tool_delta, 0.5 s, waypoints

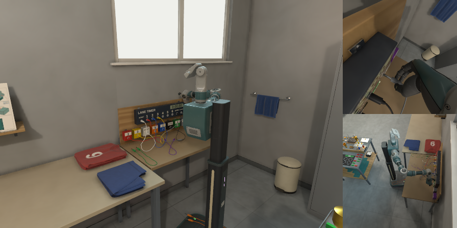R 140 546 2037, -33 94 1, 74 26 62, 9, tips 14 34 124, 24 58 125, 6 58 125, -10 43 56, -22 42 51. Base. Camera 1556, 0 26 96, 100 0 0

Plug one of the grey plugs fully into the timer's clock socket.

R507500500500500500491t502519493i498490496m500492496r500499500l500500500 B500500500
